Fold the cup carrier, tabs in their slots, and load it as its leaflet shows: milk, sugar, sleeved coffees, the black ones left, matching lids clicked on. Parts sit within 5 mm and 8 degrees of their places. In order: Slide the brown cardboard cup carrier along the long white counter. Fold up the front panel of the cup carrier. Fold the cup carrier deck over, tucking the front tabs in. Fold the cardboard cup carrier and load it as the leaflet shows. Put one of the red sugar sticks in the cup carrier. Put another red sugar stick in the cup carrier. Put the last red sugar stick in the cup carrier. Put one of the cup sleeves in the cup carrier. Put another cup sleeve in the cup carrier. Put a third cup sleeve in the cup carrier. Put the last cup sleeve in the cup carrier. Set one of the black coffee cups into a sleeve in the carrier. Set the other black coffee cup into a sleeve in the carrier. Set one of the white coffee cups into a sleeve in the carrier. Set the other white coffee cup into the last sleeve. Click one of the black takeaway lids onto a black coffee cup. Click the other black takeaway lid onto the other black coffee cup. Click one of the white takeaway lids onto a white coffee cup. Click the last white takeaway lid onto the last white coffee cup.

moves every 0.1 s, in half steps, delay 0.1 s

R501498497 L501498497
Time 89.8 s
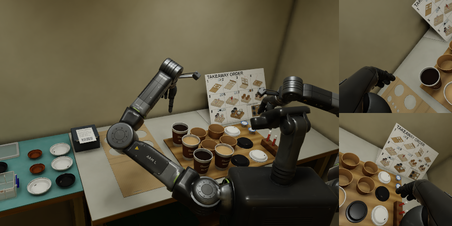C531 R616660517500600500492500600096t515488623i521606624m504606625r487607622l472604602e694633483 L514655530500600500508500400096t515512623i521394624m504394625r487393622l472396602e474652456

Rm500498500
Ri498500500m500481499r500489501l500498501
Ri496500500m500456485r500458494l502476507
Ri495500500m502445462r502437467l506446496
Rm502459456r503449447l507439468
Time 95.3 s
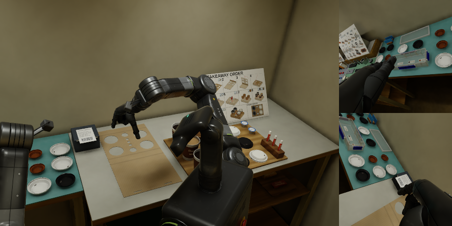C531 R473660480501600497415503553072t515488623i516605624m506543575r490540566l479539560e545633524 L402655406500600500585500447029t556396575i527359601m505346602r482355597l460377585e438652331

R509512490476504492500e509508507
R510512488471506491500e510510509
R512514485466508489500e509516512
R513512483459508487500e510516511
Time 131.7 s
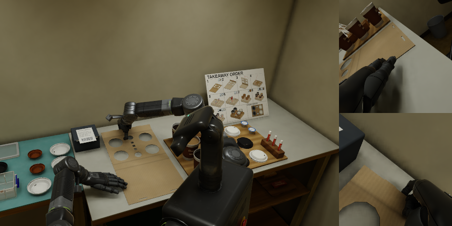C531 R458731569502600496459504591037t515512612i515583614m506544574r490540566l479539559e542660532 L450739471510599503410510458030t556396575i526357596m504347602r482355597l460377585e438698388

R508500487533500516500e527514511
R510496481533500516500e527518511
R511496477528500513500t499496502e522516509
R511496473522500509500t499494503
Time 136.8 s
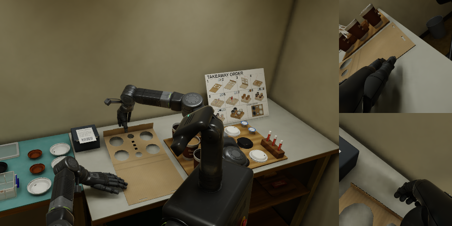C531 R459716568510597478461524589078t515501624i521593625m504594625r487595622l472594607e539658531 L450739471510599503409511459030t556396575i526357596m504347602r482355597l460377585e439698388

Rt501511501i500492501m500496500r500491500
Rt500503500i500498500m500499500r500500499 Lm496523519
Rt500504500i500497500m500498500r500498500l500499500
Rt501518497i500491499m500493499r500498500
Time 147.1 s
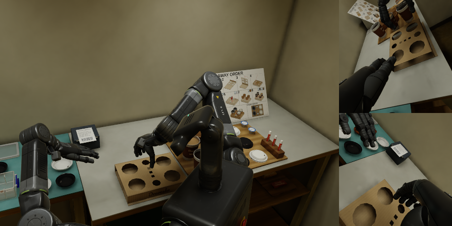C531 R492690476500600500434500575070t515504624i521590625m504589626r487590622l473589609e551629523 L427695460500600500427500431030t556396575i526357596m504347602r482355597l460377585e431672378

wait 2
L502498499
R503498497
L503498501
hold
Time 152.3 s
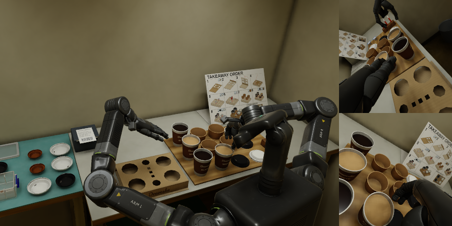C531 R586690516500600500490500599058t515513624i524585625m506586625r490540566l479539559e665642507 L489685491500600501412500453030t556396575i526357596m504347602r482355597l460377585e464670415

R559522593502520499500t500500501i500497500m500497500r500500501l500500501 L442476453500482500500
R559520592502520499500t500497500i500499500m500499500r500500501l500500501 L444480452500484500500
R559522593502520499500 L442482451500482500500e482492451
R557522594502520499500 L442484451498482501500e485490448
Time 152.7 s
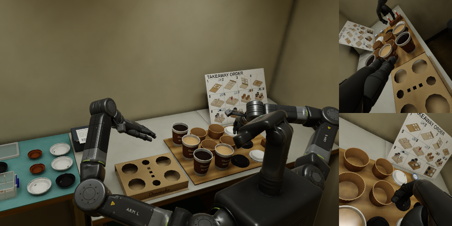C531 R598695535500600499504501600052t515514625i524581625m506581625r490540566l479539560e675651504 L477681482500600501418500442030t556396575i526357596m504347602r482355597l460377585e460669404

R557522594502520499500 L440488452498482501500
R557520592503520501500 L442492451500482500500
R559522593503522501500 L439494450500482500500
R559520592502520499500 L442496451500482500500
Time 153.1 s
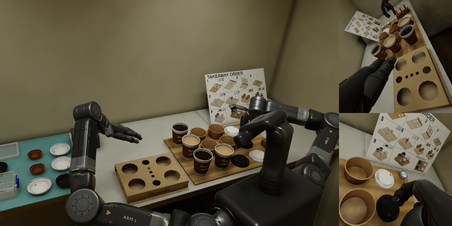C531 R610700555500600500518500598054t515512624i524581625m506581625r490540566l479539560e679656503 L465679472500600501426500432030t556396575i526357596m504347602r482355597l460377585e457668394

R559520593502520499500e493500505 L442498451500482500500
R557520594502520499500 L441498449500482500500
R556518595503520501500 L439496450500482500500
R555522593502520499500 L442498451500482500500
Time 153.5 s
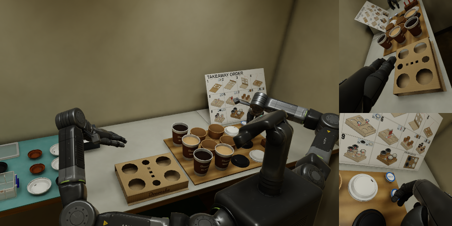C531 R622705574500600499532500595054t515512624i524581625m506581625r490540566l479539560e679657503 L453679463500600500436500423030t556396575i526357596m504347602r482355597l460377585e456669384

R554524591502520499500 L444498452500484500500e498494465
R548526580502518499500 L451498458498486501500e500492470
R538528565503514501500 L458498466500488500500
R527528545503510501500 L469498473500490500500
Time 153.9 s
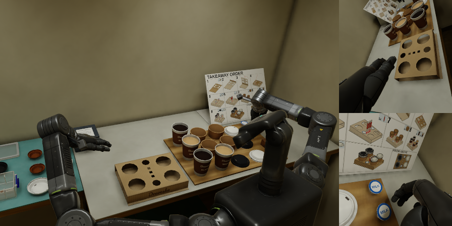C531 R633711592501600499544501590054t515512624i524581625m506581625r490540566l479539560e673659508 L442679454500600500444500417030t556396575i526357596m504347602r482355597l460377585e455668376

R514524527 L480498480500494500500
R504510511
L498498494
hold
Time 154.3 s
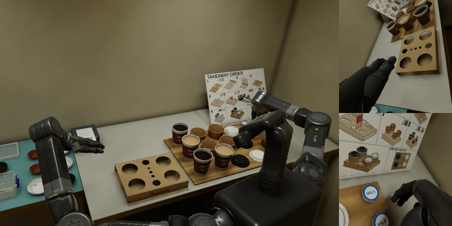C531 R636715597500600500547500588054t515512624i524581625m506581625r490540566l479539560e670660510 L438679451500600500448500415030t556396575i526357596m504347602r482355597l460377585e455668374

R499498498
hold
R498502494
R495508491500502500500
R494522489
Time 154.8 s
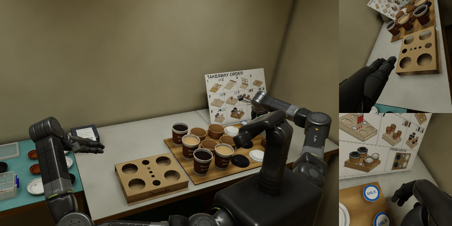C531 R635715597500600500547500588054t515512624i524581625m506581625r490540566l479539560e670660510 L438679451500600500448500415030t556396575i526357596m504347602r482355597l460377585e455668374

R495534493
R499540496e495504504
R501538497e495506504
R499528498
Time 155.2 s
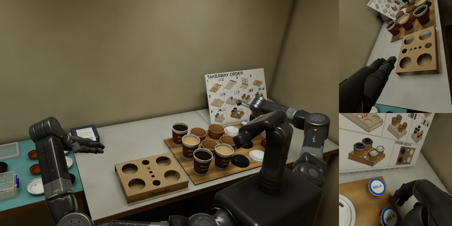C531 R634723596500600500548500588054t515512624i524581625m506581625r490540566l479539560e669662510 L438679451500600500448500415030t556396575i526357596m504347602r482355597l460377585e455668374

R501518497
R501508497
R501502497
hold
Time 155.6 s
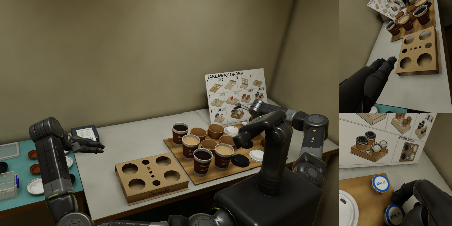C531 R634727596500600500548500588054t515512624i524581625m506581625r490540566l479539560e669663510 L438679451500600500447500415030t556396575i526357596m504347602r482355597l460377585e455668374

Rt500501500i500499500m500499500
Rt500505500i500495500m500494500
Rm500495500
Rt500505500i500495500m500495500
Rt500504500i500495500m500495500
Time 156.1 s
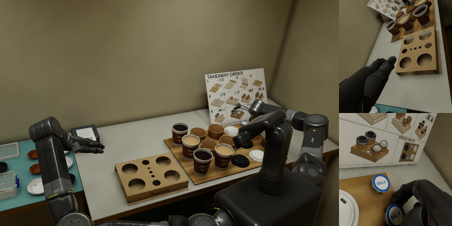C531 R634727596500600500548500588045t515516624i524577625m506576625r490540566l479539560e669663510 L438679451500600500448500415030t556396575i526357596m504347602r482355597l460377585e455668374

Rt500504500
Rt500504500i500497500
Rt500502500r500500499
Rt500499500
R502492499t500501500i500499500m500499500
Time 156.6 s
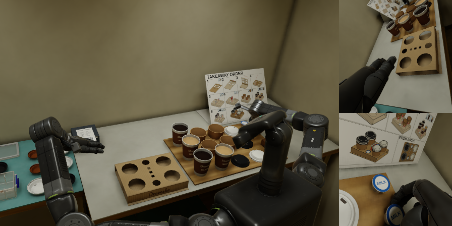C531 R634727596500600500548500588036t515521624i524572625m506572625r490540566l479539560e669663510 L438679451500600500448500415030t556396575i526357596m504347602r482355597l460377585e455668374

R502482499t500502500i500498500r500500499l500500498
R501470497t499500500i501500500m500501500r500500501l501500500
R499460498t500501500i500501500m501500500r500500501
R499466498i500501500l500500501
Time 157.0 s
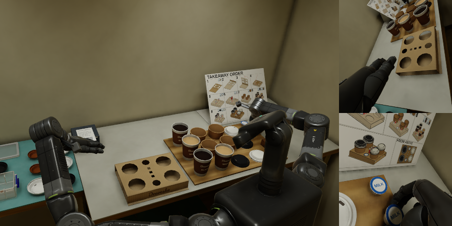C531 R634723596500600500548500588035t515521624i524571625m506572625r490540566l479539559e669662510 L438679451500600500448500415030t556396575i526357596m504347602r482355597l460377585e455668374

Rt500501500
hold
Rm499500500
hold
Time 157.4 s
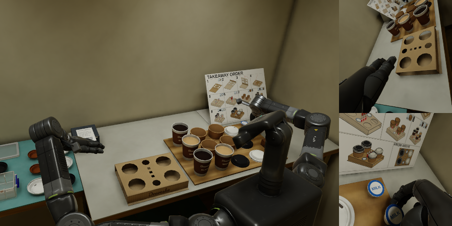C531 R634720596500600500548500588035t515522624i524572625m507572625r490540566l479539560e670661510 L438679451500600500448500415030t556396575i526357596m504347602r482355597l460377585e455668374

R499492498
R496476495
R485458488500496500500
R464448477500490500500
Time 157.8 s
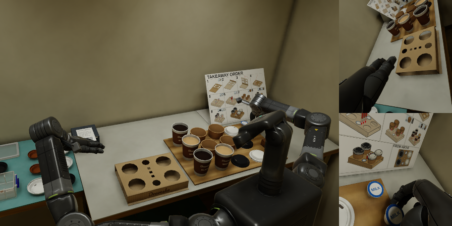C531 R634717595500600500548500588035t515522624i524572625m506572625r490540566l478539560e670661510 L438679451500600500448500415030t556396575i526357596m504347602r482355597l460377585e455668374

R442446464500482500500e500474494
R421452452500476500500
R410460445500474500500
R404472441500474500500
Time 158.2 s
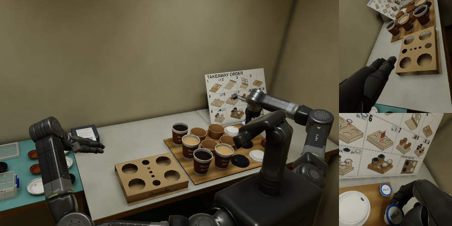C531 R621707588500600500535500594035t515522624i524572625m506572625r490540566l478539560e670657509 L438679451500600500447500415030t556396575i526357596m504347602r482355597l460377585e455668374

R402476440500472500500
R402478440500472500500e475478507
R402478440498472501500
R402478440498474501500
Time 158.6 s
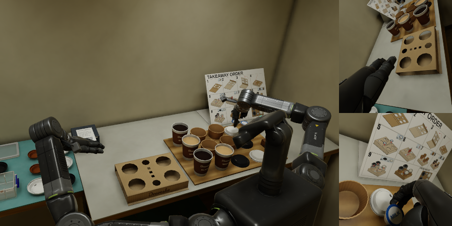C531 R601703576501600501517499599035t515522624i524572625m506572625r490540566l478539560e666654510 L438679451500600500448500415030t556396575i526357596m504347602r482355597l460377585e455668374

R402480440498472501500
R402480440500472500500e454480513
R402480440500472500500e446474511
R402478440501472502500e444474510
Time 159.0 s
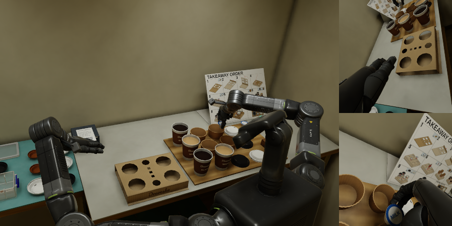C531 R581699564501600500498500600035t515522624i524572625m506572625r490540566l478539560e658650513 L438679451500600500448500415030t556396575i526357596m504347602r482355597l460377585e455668374

R404480439498472501500
R404478441499474503500
R402480442500474500500
R402480442500472500500e430478502
